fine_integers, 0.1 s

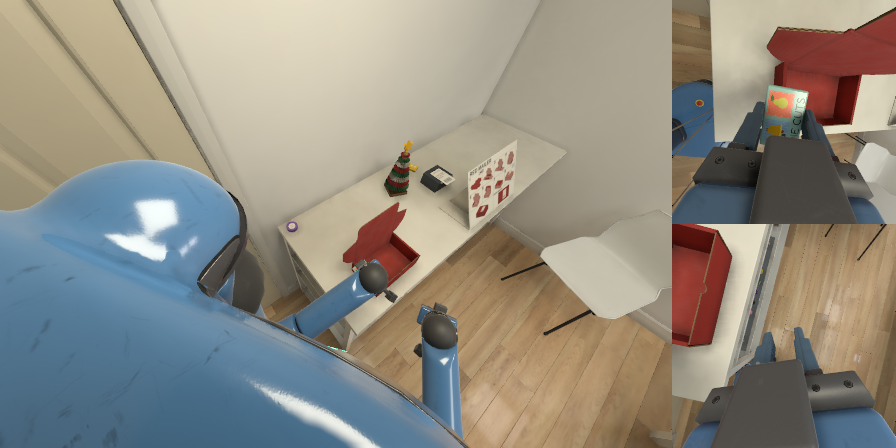R 437 -92 159, 54 -5 -84, 13 -98 14, 30. L 412 162 185, 39 25 -89, 89 -34 30, 54. Base. Camera 88 45 912, 48 36 -80, 60 -80 0
43707,-9183,15927,29144,2509,8445,2952,41185,16170,18468,24407,17838,7432,5444,0,0,0

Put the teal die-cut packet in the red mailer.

43760,-9196,15890,29155,2511,8436,2952,45692,14959,15519,25336,19076,6163,5069,7,-4,1
